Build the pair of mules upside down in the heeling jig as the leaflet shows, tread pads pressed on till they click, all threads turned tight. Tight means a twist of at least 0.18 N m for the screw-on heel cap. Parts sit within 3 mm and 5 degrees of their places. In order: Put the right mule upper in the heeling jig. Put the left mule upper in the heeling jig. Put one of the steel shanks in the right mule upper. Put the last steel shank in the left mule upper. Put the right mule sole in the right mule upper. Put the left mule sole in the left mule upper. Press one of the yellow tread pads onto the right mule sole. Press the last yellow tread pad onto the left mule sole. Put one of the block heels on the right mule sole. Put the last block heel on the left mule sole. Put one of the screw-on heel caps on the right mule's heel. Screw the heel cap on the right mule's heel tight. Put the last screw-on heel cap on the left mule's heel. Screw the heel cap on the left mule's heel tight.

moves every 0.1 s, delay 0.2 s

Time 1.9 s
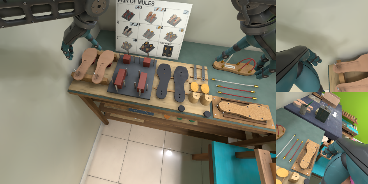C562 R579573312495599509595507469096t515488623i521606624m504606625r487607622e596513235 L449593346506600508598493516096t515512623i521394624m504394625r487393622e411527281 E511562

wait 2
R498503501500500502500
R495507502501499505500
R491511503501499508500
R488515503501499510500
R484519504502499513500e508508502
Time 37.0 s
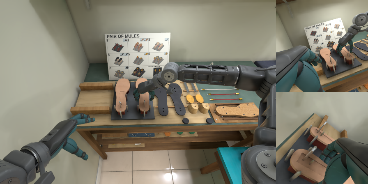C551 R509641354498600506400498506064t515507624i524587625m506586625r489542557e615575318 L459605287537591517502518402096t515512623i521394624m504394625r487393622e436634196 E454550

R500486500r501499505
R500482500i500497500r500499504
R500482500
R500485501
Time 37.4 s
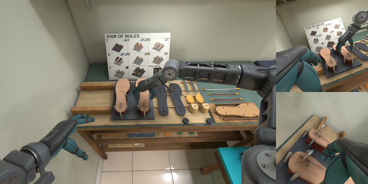C551 R509636354498600506400498506065t515507624i524587625m506586625r490541564e615574318 L459605287537591517502518402096t515512623i521394624m504394625r487393622e436634196 E454550

R500491500
hold
hold
hold
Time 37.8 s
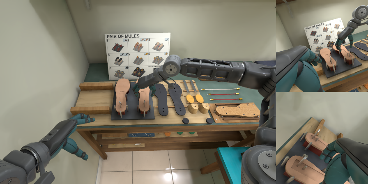C551 R509631354498600506400498506064t515507624i524586625m506586626r490540566e616573317 L459605287537591517502518402096t515512623i521394624m504394625r487393622e436634196 E454550

Ri500501500m500499500
Rt500496501i498506501m499488496
Rt500489501i495513501m499470481
Rt500484500i494516499m499463463
Rt500485498i493512497m501472460
Rm501487472
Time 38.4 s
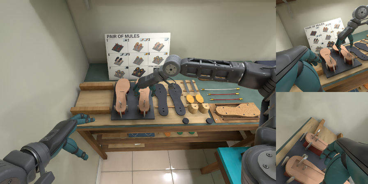C551 R509631354498600506400498506065t515503625i522593627m505571620r490540566e616573317 L459605287537591517502518402096t515512623i521394624m504394625r487393622e436634196 E454550

Rm501496485
Rm500499492
Rm500500496
hold
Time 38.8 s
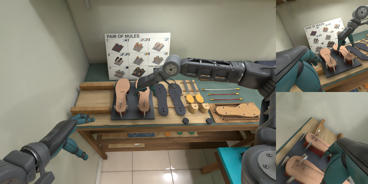C551 R509631354498600506400498506070t515488623i515602625m506543578r490540566e616573317 L459605287537591517502518402096t515512623i521394624m504394625r487393622e436634196 E454550

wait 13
R504499502t500506502i500497501
R510499505t500516501i500488501
R518501508t500516500
R525504511499499500500t500511498i500491497
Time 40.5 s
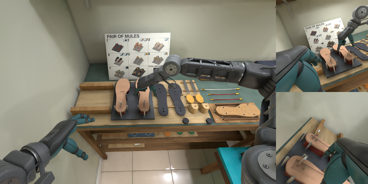C551 R510631355498600506400498506069t515488623i515602625m506543574r490540566e616573317 L459605287537591517502518402096t515512623i521394624m504394625r487393622e436634196 E454550

R533507515t500507493i500492489
R539509517499499500500t501510487i501489482e515494486
R544510519499499500500t501510485i501490485e514494486
R546510521499499500500t501511488i501490492e512494487
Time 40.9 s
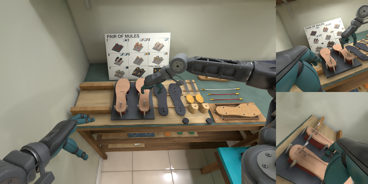C551 R520633359498600505400498505044t515506622i515586622m506543574r490540566e620570313 L459605287537591517502518402096t515512623i521394624m504394625r487393622e436634196 E454550

R548510522499499500500t501511494i501490498e510495489
R548512521499498500500t499503498i500498499m500500499
R547510521499498500500t501511497i502490496m500500497r500500498
R547511521499499500500t500501500i500498500m500501500r500500501
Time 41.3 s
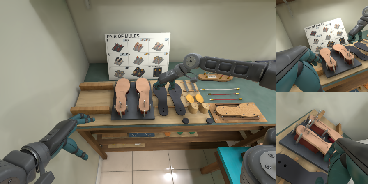C551 R539637368498600504400498504023t517520607i517572608m506543574r490540566e626567307 L459605287537591517502518402096t515512623i521394624m504394625r487393622e436634196 E454550

R547511521499499500500m500500501r500500501
R547511521499499500500t500498501i500500502
R547510521499499500500t501508498i502491497m500500498r500500498
R547511521499499500500t500502500i500501500m500500501r500499500
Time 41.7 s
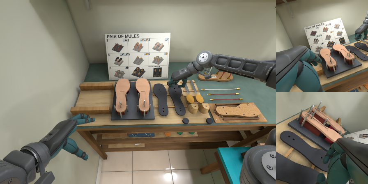C551 R557641375497600502400497502015t517526606i517567606m506544573r490540565e628567305 L459605287537591517502518402096t515512623i521394624m504394625r487393622e436634196 E454550

R545511520499499500500i499503501m500500501r500500501
R543511519499499499500r500500501
R537510516499499499500
R530509514
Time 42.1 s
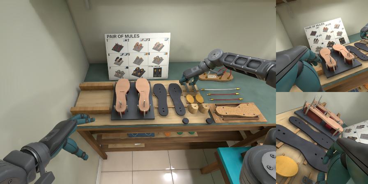C551 R579646385496600501400496500013t517527606i518567607m506543574r490540566e626569307 L459605287537591517502518402096t515512623i521394624m504394625r487393622e436634196 E454550

R520510509
R512510505
R505506502
R501502501500499500500
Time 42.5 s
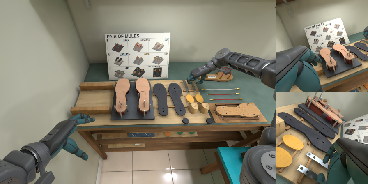C551 R592650391497600500400497499015t517526606i517568608m506543575r490540566e622572312 L459605287537591517502518402096t515512623i521394624m504394625r487393622e436634196 E454550

hold
hold
R500504500
R500509500
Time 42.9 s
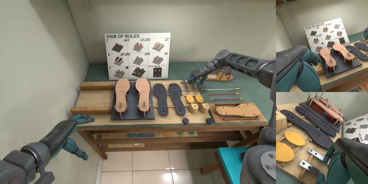C551 R593652391497600500400497498015t517526606i517568608m506543575r490540566e620573313 L459605287537591517502518402096t515512623i521394624m504394625r487393622e436634196 E454550

R500510500
R500509500501500499500
R500508499
R500507499500500500500
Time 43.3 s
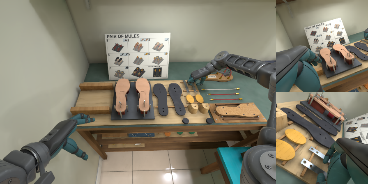C551 R593654391497600500400497498015t517526606i517568608m506543575r490540566e620574314 L459605287537591517502518402096t515512623i521394624m504394625r487393622e436634196 E454550

R500504500
R500502501
R500501500
R500501500
